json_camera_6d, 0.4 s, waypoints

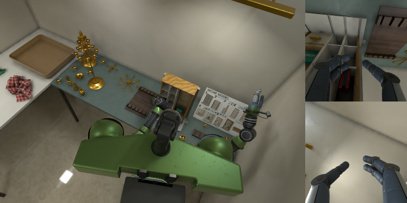R 600 -39 1075, 51 -78 37, 44 60 67, 33, tips 0 -25 145, 12 24 147, -12 24 147. L 47 19 1550, 18 12 98, -88 -43 22, 30, tips 0 24 146, 12 -23 147, -12 -23 146. Base. Camera 2276, 6 -56 -83
{"right": {"position": [0.600, -0.039, 1.075], "rotation": [0.743, 0.180, -0.645, 0.437, 0.599, 0.671], "gripper": 0.033, "thumb": [0.000, -0.025, 0.145], "index": [0.012, 0.024, 0.147], "middle": [-0.012, 0.024, 0.147]}, "left": {"position": [0.047, 0.019, 1.550], "rotation": [-0.444, 0.895, -0.031, -0.878, -0.428, 0.216], "gripper": 0.030, "thumb": [0.000, 0.024, 0.146], "index": [0.012, -0.023, 0.147], "middle": [-0.012, -0.023, 0.146]}, "base": [0.000, 0.000, 0.000]}

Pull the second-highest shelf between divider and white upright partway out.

{"right": {"position": [0.600, -0.038, 1.075], "rotation": [0.743, 0.180, -0.645, 0.437, 0.599, 0.671], "gripper": 0.033, "thumb": [0.000, -0.025, 0.146], "index": [0.012, 0.024, 0.147], "middle": [-0.012, 0.026, 0.147]}, "left": {"position": [0.038, 0.026, 1.526], "rotation": [-0.444, 0.896, -0.031, -0.878, -0.427, 0.216], "gripper": 0.031, "thumb": [0.000, 0.024, 0.146], "index": [0.012, -0.023, 0.147], "middle": [-0.012, -0.023, 0.146]}, "base": [0.000, 0.000, 0.000]}
